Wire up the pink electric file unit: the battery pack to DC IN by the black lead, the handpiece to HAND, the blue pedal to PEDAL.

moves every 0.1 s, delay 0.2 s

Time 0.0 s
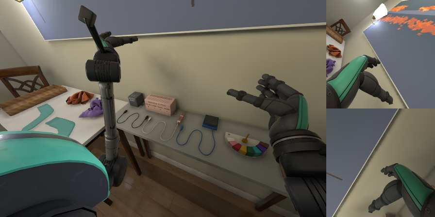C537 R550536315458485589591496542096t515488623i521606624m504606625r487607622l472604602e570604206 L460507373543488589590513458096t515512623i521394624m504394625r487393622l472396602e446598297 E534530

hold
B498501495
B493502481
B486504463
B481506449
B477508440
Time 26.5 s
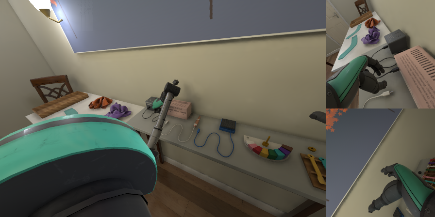C533 R578537291493485599600496507096t515488623i521606624m504606625r487607622l472604602e558606182 L486602396513596524590499455021t515472625i523435625m506435626r490460566l479461560e467601310 E556528

L499503468515504492500
L499503471514504492500e473512455
L499502477511503494500e471506466
L499502485507502496500e477501479
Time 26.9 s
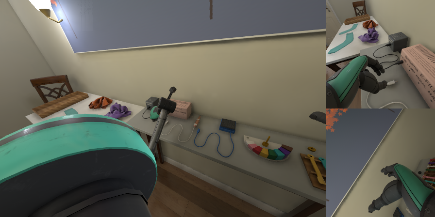C533 R578537291493485599600496507096t515488623i521606624m504606625r487607622l472604602e557606182 L486603384526586544587500450021t515472625i523435625m506435626r490460566l479461560e458609289 E556528

L500501493e489500490
L501500498501500499500e497500497
hold
hold
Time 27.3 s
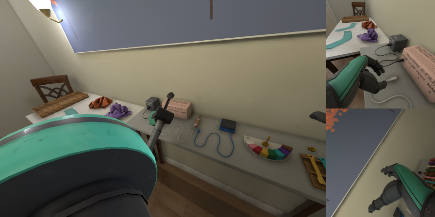C533 R578537291493485599600496507096t515488623i521606624m504606625r487607622l472604602e558606182 L486603380530582549586500449021t515472625i523435625m506435626r490460566l479461560e452609283 E556528

L501501503496500502500
L502503507492500505500
L504505511488500508500
L506507513485500509500
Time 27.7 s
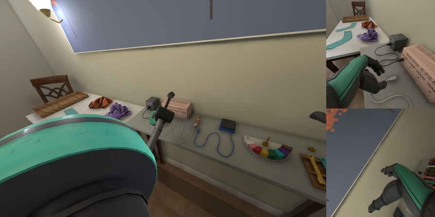C533 R578537291493485599600496507096t515488623i521606624m504606625r487607622l472604602e558606182 L486604381527585545586500449021t515472625i523435625m506435626r490460566l479461560e454609287 E556528

L506507514484500510500
L505506514483500510500
L505506513483500510500
L505506513484500509500e523487526
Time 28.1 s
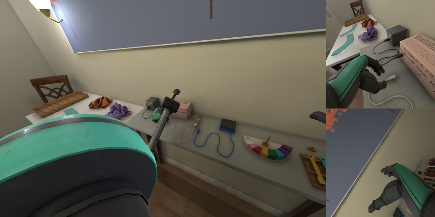C533 R578537291493485599600496507096t515488623i521606624m504606625r487607622l472604602e557606182 L488607386514596524586500449021t515472625i523435625m506435626r490460566l479461560e460605301 E556528

L505506511487500508500e530491515
L504504508490500506500e529494507
L502502504e517497503
L501500501499500501500e506500500
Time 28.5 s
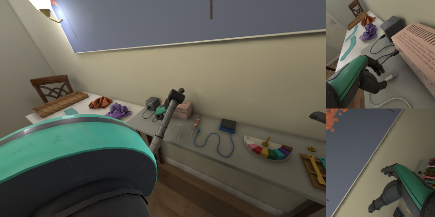C533 R578537291493485599600496507096t515488623i521606624m504606625r487607622l472604602e557606182 L490610389503600504586499449021t515472625i523435625m506435626r490460566l479461560e471601309 E556528

hold
hold
L499503500
L500508500501501500500e504504493
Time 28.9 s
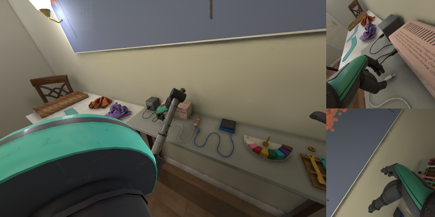C533 R578537291493485599600496507096t515488623i521606624m504606625r487607622l472604602e558606182 L490610390502600502586500449021t515472625i523435625m506435626r490460566l479461560e473601309 E556528

L500511499e509505488
L500513499e512505487
L500511500e510504489
L500509500e508503492
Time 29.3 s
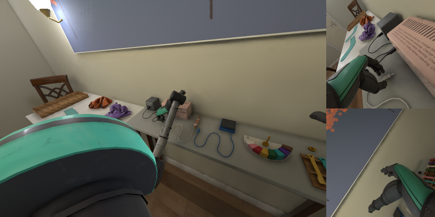C533 R578537291493485599600496507096t515488623i521606624m504606625r487607622l472604602e558606182 L490614390502600503585500448021t515472625i523435625m506435626r490460566l479461560e476602305 E556528

L500504500
hold
hold
Lt500494500i500504500m500506500
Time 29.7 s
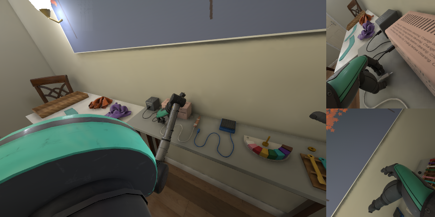C533 R578537291493485599600496507096t515488623i521606624m504606625r487607622l472604602e558606182 L490617390502600503585500448021t515472625i523435625m506435626r490460566l479461560e478603304 E556528

hold
Lt500494500i500504500
Lt500494500i500505500m500506500
Lt500494500m500505500
Lt500493499i500505500m500506500
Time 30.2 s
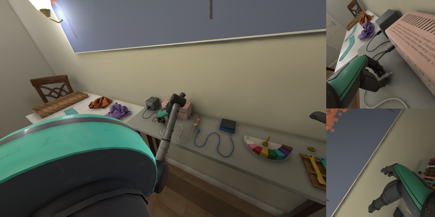C533 R578537291493485599600496507096t515488623i521606624m504606625r487607622l472604602e557606182 L490617390502600503585500448011t515466625i523440625m506441625r490460566l479461560e478603304 E556528

Lt500495498i500502499m500502499
Lt501489496i499504498m499504497r500500498l500500498
Lt501481494i498509497m499509496r500500497
Lt502481494l501500497
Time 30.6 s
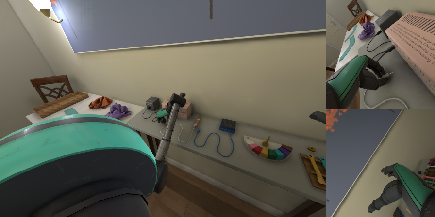C533 R578537291493485599600496507096t515488623i521606624m504606625r487607622l472604602e558606182 L490616390502600503585500448007t515465625i524442626m507444626r490460566l479461560e478603304 E556528

Lr500500497
Lr500500497l501500498
Lr500500497l500500498
hold
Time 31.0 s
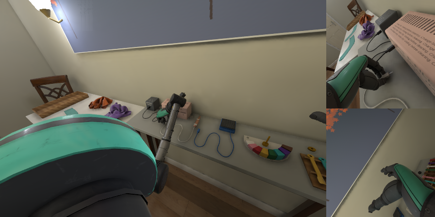C533 R578537291493485599600496507096t515488623i521606624m504606625r487607622l472604602e558606182 L490616390502600503585500448005t515464625i524442626m506445626r490460563l479461557e478603304 E556528

Lr500500497l500500498
L500499500
L501496500r500499497l500499498
L507491498500499500500
L515487495500498501500
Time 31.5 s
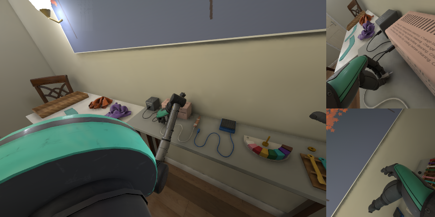C533 R578537291493485599600496507096t515488623i521606624m504606625r487607622l472604602e558606182 L490616390502600503585500448005t515464625i524442626m506445626r491460559l479460554e478603304 E556528

L526486491499496501500r499499498l500499498
L536488488499494501500e530490502
L538490489499493500500e537488497
L533493493499494500500r500498499e536487496
